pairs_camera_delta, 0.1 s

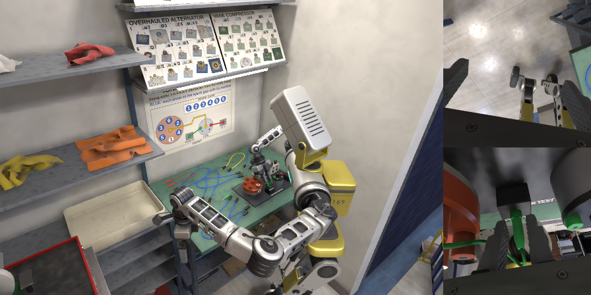R 265 200 1552, 39 92 7, 73 -36 58, 22. L -119 332 948, 1 86 52, 5 -52 85, 110. Base. Camera 1043, -1 -86 -52

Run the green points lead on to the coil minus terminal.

R: position x=-5 y=-14 z=-2 | L: position x=+0 y=+0 z=+0 | base forward=+0 left=+0 turn_left=+0.0
